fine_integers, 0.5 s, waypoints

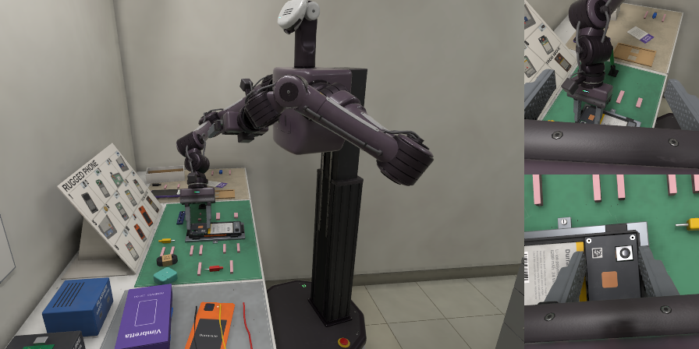R 453 89 35, 11 51 -85, 98 -22 -1, 52. L 352 174 348, 15 -88 -45, -99 -11 -13, 110. Base. Camera 568 1081 562, -30 -89 -34, -95 32 0
45270,8882,3501,-21342,-17013,-5989,5231,35235,17372,34844,16143,-15691,11236,11000,0,0,0

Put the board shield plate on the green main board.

45280,8911,4009,-21359,-17052,-5922,5093,35242,17352,34843,16149,-15692,11228,11000,3,-50,-1
